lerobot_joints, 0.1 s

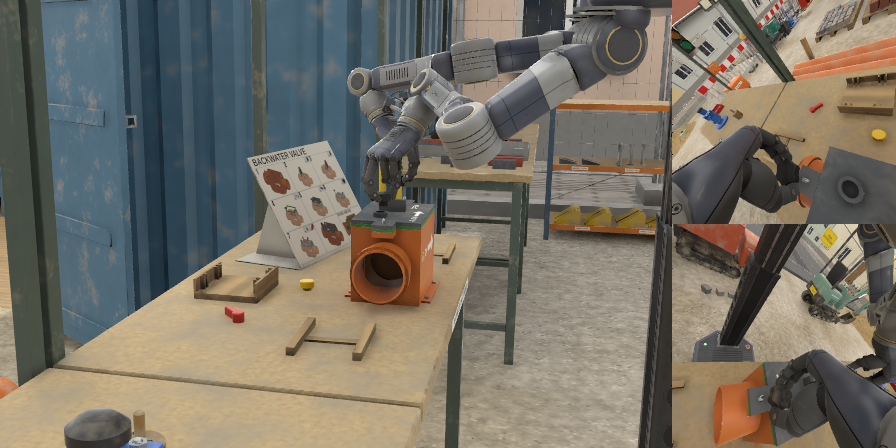R joints -29 83 98 53 -79 -115 -164, 496 -125 241, 0 0 -100, -78 63 0, 29, tips 15 23 124, 24 66 126, 6 68 125, -10 43 56, -22 42 51. L joints 23 60 -81 95 24 -115 107, 494 131 242, 0 0 -100, -63 -78 0, 30, tips 16 -23 125, 24 -67 126, 6 -68 125, -10 -43 56, -22 -42 51. Torso joints 770. Base. Camera 211 1779 544, 22 -95 -21, -97 -23 0
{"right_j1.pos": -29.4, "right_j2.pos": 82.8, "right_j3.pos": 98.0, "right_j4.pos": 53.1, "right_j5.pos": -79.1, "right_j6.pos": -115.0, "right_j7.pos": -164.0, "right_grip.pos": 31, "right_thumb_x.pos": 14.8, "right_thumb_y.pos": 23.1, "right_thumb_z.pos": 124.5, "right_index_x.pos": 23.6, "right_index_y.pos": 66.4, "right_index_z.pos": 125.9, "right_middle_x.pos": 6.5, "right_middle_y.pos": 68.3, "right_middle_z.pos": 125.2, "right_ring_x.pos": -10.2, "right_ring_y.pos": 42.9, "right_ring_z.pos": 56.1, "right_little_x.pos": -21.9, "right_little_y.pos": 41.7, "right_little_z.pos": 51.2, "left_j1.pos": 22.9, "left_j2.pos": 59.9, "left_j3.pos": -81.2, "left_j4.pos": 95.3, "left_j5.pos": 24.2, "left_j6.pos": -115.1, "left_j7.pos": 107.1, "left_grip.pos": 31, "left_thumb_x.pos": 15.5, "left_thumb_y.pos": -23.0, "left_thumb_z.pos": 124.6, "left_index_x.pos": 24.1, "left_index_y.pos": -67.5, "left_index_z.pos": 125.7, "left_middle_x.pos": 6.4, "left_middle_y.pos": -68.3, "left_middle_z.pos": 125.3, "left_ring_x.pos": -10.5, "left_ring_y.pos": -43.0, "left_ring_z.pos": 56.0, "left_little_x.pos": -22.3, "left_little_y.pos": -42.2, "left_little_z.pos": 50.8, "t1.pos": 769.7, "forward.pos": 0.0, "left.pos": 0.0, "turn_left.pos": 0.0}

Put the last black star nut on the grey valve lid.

{"right_j1.pos": -29.5, "right_j2.pos": 83.2, "right_j3.pos": 100.7, "right_j4.pos": 54.1, "right_j5.pos": -81.3, "right_j6.pos": -113.2, "right_j7.pos": -164.8, "right_grip.pos": 16, "right_thumb_x.pos": 16.5, "right_thumb_y.pos": 38.8, "right_thumb_z.pos": 120.6, "right_index_x.pos": 23.1, "right_index_y.pos": 58.3, "right_index_z.pos": 123.7, "right_middle_x.pos": 5.5, "right_middle_y.pos": 61.2, "right_middle_z.pos": 123.0, "right_ring_x.pos": -10.4, "right_ring_y.pos": 43.2, "right_ring_z.pos": 56.0, "right_little_x.pos": -21.2, "right_little_y.pos": 40.8, "right_little_z.pos": 51.9, "left_j1.pos": 22.9, "left_j2.pos": 59.1, "left_j3.pos": -82.1, "left_j4.pos": 94.9, "left_j5.pos": 23.5, "left_j6.pos": -114.0, "left_j7.pos": 107.2, "left_grip.pos": 16, "left_thumb_x.pos": 17.4, "left_thumb_y.pos": -38.5, "left_thumb_z.pos": 121.1, "left_index_x.pos": 23.1, "left_index_y.pos": -58.5, "left_index_z.pos": 123.7, "left_middle_x.pos": 5.4, "left_middle_y.pos": -61.3, "left_middle_z.pos": 122.3, "left_ring_x.pos": -10.7, "left_ring_y.pos": -43.2, "left_ring_z.pos": 56.0, "left_little_x.pos": -21.9, "left_little_y.pos": -42.2, "left_little_z.pos": 50.7, "t1.pos": 769.1, "forward.pos": 0.0, "left.pos": 0.1, "turn_left.pos": 0.0}
